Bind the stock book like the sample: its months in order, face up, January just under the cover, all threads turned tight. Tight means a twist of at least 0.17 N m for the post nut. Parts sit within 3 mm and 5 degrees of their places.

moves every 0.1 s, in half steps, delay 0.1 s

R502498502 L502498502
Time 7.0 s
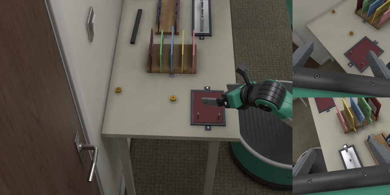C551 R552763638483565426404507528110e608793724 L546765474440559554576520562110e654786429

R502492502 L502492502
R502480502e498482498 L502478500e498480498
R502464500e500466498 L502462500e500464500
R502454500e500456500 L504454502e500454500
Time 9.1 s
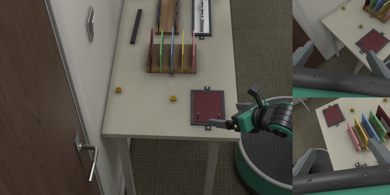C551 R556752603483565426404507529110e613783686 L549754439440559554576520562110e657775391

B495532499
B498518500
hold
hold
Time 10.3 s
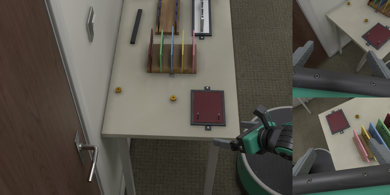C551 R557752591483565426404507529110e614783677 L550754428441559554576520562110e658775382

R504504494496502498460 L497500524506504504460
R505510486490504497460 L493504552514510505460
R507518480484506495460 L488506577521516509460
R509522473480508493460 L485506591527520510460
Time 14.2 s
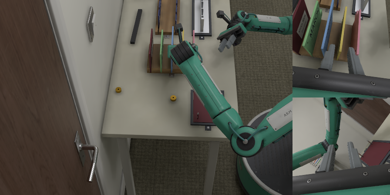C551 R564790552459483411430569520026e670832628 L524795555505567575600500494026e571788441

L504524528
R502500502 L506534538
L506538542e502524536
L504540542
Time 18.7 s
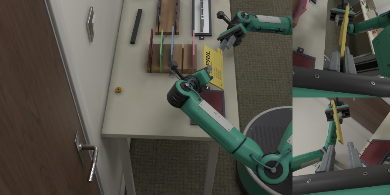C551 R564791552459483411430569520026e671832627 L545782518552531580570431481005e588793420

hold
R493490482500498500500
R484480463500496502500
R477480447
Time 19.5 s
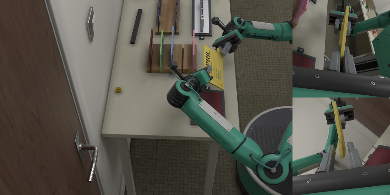C551 R558787537460483410429568518026e659835620 L545782518552531580570431481005e588793420

hold
hold
R504498502500500500474
R502498502
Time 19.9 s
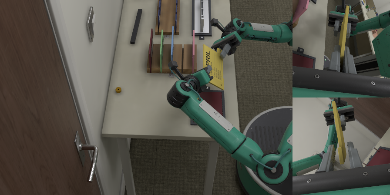C551 R557787535460483410429568518025e657835618 L545782518552531580570431481005e588793420

hold
L500498502500500500500
L502498502500500500524
hold
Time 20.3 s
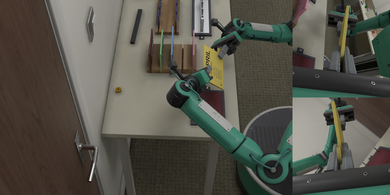C551 R557787535460483410430569519005e657835618 L545782518552530580570431481009e588793421

L502498500
hold
L500498498500500500540
L491492484500500500540
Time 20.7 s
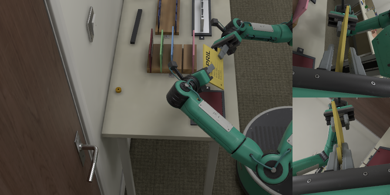C551 R557787535460483410430568518005e657835618 L545782517552530580570431481050e588793421

R502500500 L480486467500500500529
R502504496498502492500 L469478448498500502500
R501512490499504482500 L462478434496498506500
R501518484499506474500 L472488437495494514500
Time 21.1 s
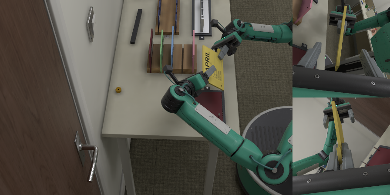C551 R557788535459485410433572519005e657835618 L540779509552531580570431481079e587790419

R501522480498508468500 L489502451491492523500
R501524480500508466500 L504512466488492527500
R501526480500508466500 L511516475486490529500
R501526480500510466500 L511518479486490529500
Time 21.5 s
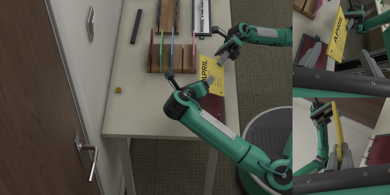C551 R556793530451496413453585522005e660836613 L537780498540545580582443490079e590785411

R501526480500510464500 L511518479488490527500
R501526480498508464500 L511518477488490527500
R501526480498508466500 L511518477488490529500
R503526480500508466500 L509516479488490529500
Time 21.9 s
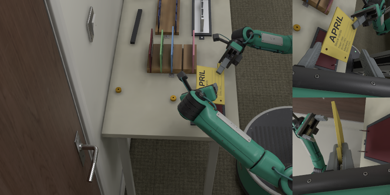C551 R556800525446511417482595524005e665836596 L540785493521561577593464503079e600782401

R503528482500508466500 L509516479488490527500
R503538488499506476500 L509512481489492521500
R504544494499502488500 L507508488491494515500
R502532498 L504502496494498508500
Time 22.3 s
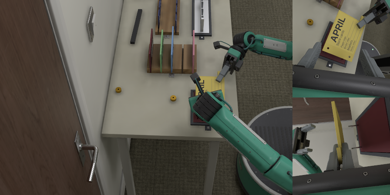C551 R556807522445521419500597524005e667836589 L541788489507569572597479511079e606779396

R502510502
R502500502500500500500
hold
L500498506500500500460
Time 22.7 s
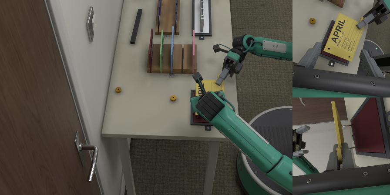C551 R556810522445521419502597525005e669836589 L541789488505570571598481511079e608778394

R498498502 L489500525502500502460
R494500502498500500500 L475502546502502504461
R496502502 L458504569502506506500
R500504504 L449504585504508508500
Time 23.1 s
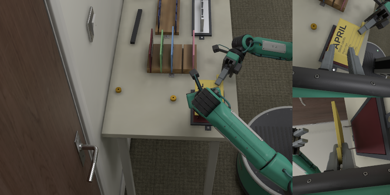C551 R555810522445521419502597524005e668836589 L535789497505569572598483509026e600783402

R502506504 L447504593505508510500
R502506502 L447504593505506510500
R502508500 L445504591504506508500
R502512500 L445506591504506508500
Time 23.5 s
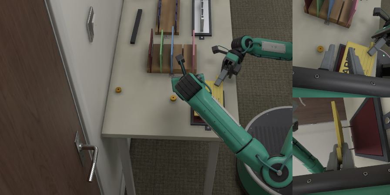C551 R555812522445521419501597524005e668836590 L525791514505567574599489504026e588787414

R502516502 L445506591505506510500
R504520502 L447504591505506510500
R504522502 L447504591505506510500
R502522502 L447506591504506508500
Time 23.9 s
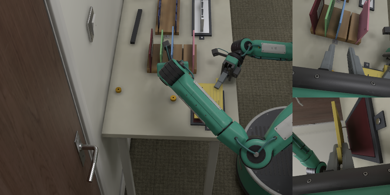C551 R555816522445521419502597524005e670836591 L512792534505564576600494498026e576788432

R502514502 L449512593504506508500
L455516591504506508500e467498592
L474524574
R502498500 L493528554
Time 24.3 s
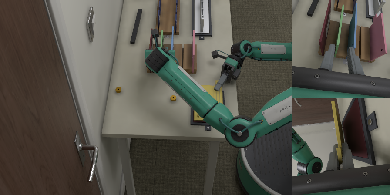C551 R555819522445521419502597524005e671836592 L502797555506562578600499492026e566787454

R502498500500502502500 L502518528
L502506508
hold
hold
R502498502500500500514 L503512516
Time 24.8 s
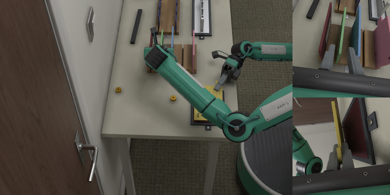C551 R555819522445521419501597524005e671836592 L502799559506562578600500493026e566788457

R502498502500500500529 L504526536
L507536548
R502498500498500500519 L507538550
R502498500 L507536548
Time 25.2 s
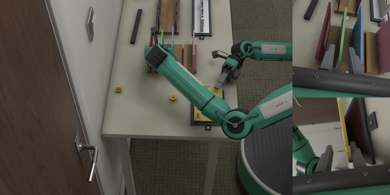C551 R555819522445521419501597524045e671836592 L502806566506562578600499493026e567790464

R502498504 L504528540500500502474
R503498520 L503514524
R504498540
R505498556
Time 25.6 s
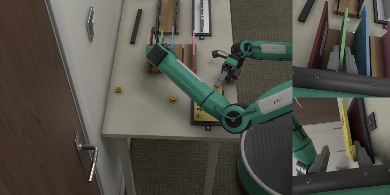C551 R555819525445520419501597523050e671836595 L503811573506562578600500493005e567791468

R506496564 L502494500
R512482563 L502470500
R517462557500500502476 L502440500
R520442541501498510500 L502412500
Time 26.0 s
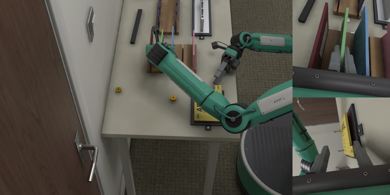C551 R556817537445520419501597523050e673836603 L503809573505562578600500493006e566790467

R522430527501496518500 L504396498e476460503
R515440519501494524500 L506388494500500498500e476456501
R509460516502494530500 L513394485502500494500e480460495
R505470514500494534500 L534428458503502482500
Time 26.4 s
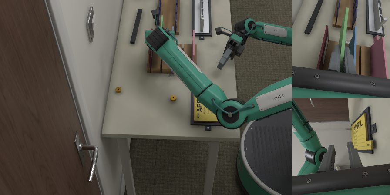C551 R561804544445513417487596524026e673835613 L503785572506562578600499493006e561780466

R507472514500492534500 L556468429506504472500
R507470514502492534500 L569494412508504465500
R507470512502492532500 L573504408508504461500
R507470514500492532500 L573508410508506461500
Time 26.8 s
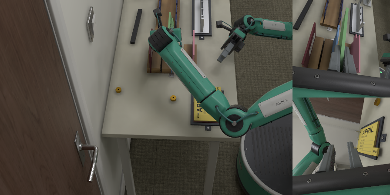C551 R562798547448502415464590524026e673833620 L513778560518558580598482491006e564783456

R507472516500494534500 L573510410508506461500
R507472516500494534500 L571508410506504462500
R507472514500492532500 L571508408506504462500
R507476510501494526500 L571508408508506461500
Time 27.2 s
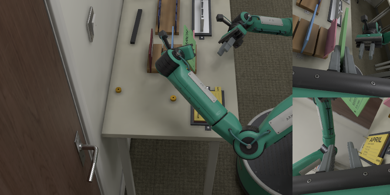C551 R563792551454488412440577521026e671832626 L530780538536544582587453487006e577793436

R506482508501496520500 L569508410508506463500
R504490506 L560504424506504468500
L547502443505504476500e544520465
L526502468503502486500
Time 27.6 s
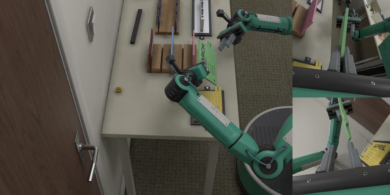C551 R564789552459484410431569520026e670832626 L542781522547531583574435482006e587797426

hold
hold
L502500502
R502498496
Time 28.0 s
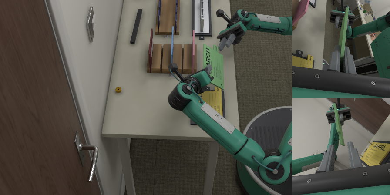C551 R564789552458484411431569519026e670832626 L545781518550527582570431481006e590799424

R495494480500500502500
R488492463e470510472
R481490449e462512464
R479488443e458510462
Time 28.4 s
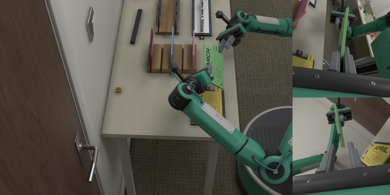C551 R562788548459483410430569519026e667834623 L545782518550527583570431481006e590799424

R481488447500498502500
R486490457
R493494474
hold
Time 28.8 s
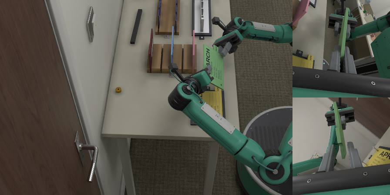C551 R558786536460483410429568519026e659835616 L545782518550527583570431481006e590799424

hold
R502498502500500500474
hold
hold
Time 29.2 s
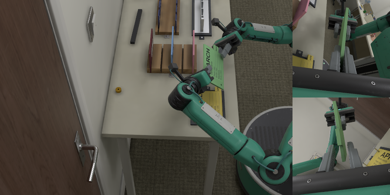C551 R557786535459483410429568519013e658835615 L545782518550527583570431481006e590799424

hold
L502498502498500502524
hold
hold
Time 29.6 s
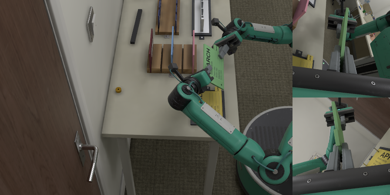C551 R557786535459483410430568519005e658835615 L545781518550527582569431480016e590799424

R502498502 L502500502500500500500
L500498498500500500540
L491492482500500500540
R502500500498500498500 L480486465500500500529
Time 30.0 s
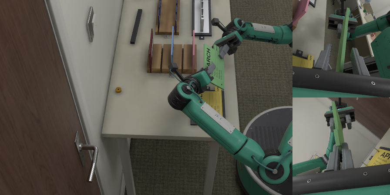C551 R557786535460483410429568519005e658835616 L545781517550527582570431480061e590798424

R502506496498502492500 L469482444500498502500
R499512490499504484500 L464480430498498504500
R499518484499506474500 L474490435491496515500
R499524482498508468500 L491504452487494523500
